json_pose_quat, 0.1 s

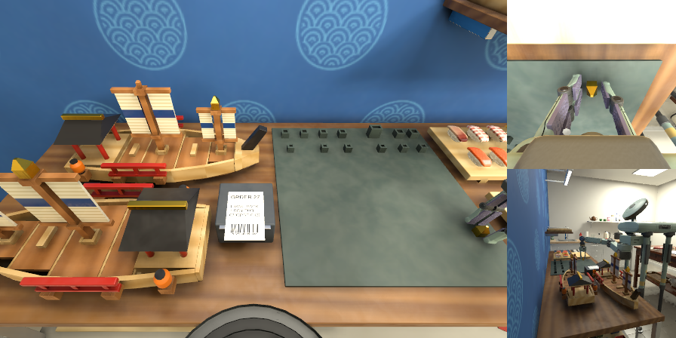R 508 -500 33, 0 17 -98, -100 0 0, 33. Base. Head 0 46. Camera 237 0 491, 70 0 -72, 0 -100 0
{"arm": {"position": [0.508, -0.500, 0.033], "rotation": [0.061, -0.703, 0.706, 0.063], "gripper": 0.033}, "base": [0.000, 0.000, 0.000], "head": [0.002, 0.801]}

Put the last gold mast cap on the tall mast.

{"arm": {"position": [0.508, -0.499, 0.031], "rotation": [0.061, -0.704, 0.705, 0.061]}}
